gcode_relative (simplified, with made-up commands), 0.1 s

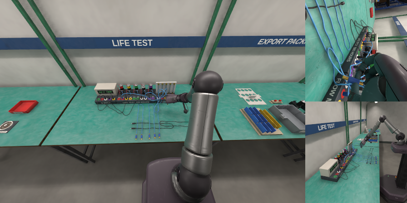R 629 5 116, 65 14 -74, -12 99 8, 0, tips 19 36 106, 20 58 107, 6 45 63, -10 43 56, -22 42 51. Base. Camera 22 151 785, 67 -2 -74, -3 -100 0

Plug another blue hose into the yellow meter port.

G91 G1 X17.8 Y-1.3 Z-3.1 A0.7 B-3.6 C0.4 S0.0
M100 (thumb) 0.0 1.2 -2.0
M100 (index) 0.3 -1.9 -2.7
